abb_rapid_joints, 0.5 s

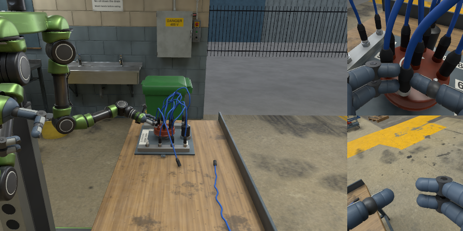R joints 80 33 130 -92 105 -88, 361 -629 512, 80 -44 -40, -51 -86 -8, 26, tips 0 -22 129, 12 21 130, -12 21 131. L joints 38 -12 110 65 -65 35, 535 417 117, 85 33 -41, 36 -93 -2, 10, tips 0 14 128, 12 -13 129, -12 -13 130. Torso joints 652. Base. Camera 648 -1086 750, 0 93 -36, 100 1 1
T_ROB_R: MoveAbsJ [80.1,33.3,129.8,-91.9,105.2,-88.4], vmax, fine, tool0;
T_ROB_R: g_MoveTo 25.7;
T_ROB_R: Set_thumb [0.0,-21.9,129.1];
T_ROB_R: Set_index [11.5,20.8,130.4];
T_ROB_R: Set_middle [-11.5,21.0,130.6];
T_ROB_L: MoveAbsJ [38.4,-11.6,109.6,64.6,-64.9,34.7], vmax, fine, tool0;
T_ROB_L: g_MoveTo 9.8;
T_ROB_L: Set_thumb [0.0,13.5,127.7];
T_ROB_L: Set_index [11.5,-13.2,128.7];
T_ROB_L: Set_middle [-11.5,-13.4,129.7];
Set_torso [652.4];
Set_base [0.0,0.0,0.0];

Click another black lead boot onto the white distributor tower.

T_ROB_R: MoveAbsJ [80.1,33.3,129.7,-91.9,105.2,-88.5], vmax, fine, tool0;
T_ROB_R: g_MoveTo 26.1;
T_ROB_R: Set_index [11.5,20.9,129.9];
T_ROB_R: Set_middle [-11.5,20.5,130.5];
T_ROB_L: MoveAbsJ [38.6,-11.6,109.3,65.0,-65.0,34.1], vmax, fine, tool0;
T_ROB_L: g_MoveTo 14.5;
T_ROB_L: Set_thumb [0.0,16.9,128.2];
T_ROB_L: Set_index [11.5,-16.2,129.1];
T_ROB_L: Set_middle [-11.5,-16.3,130.2];
Set_base [0.0,0.1,0.0];
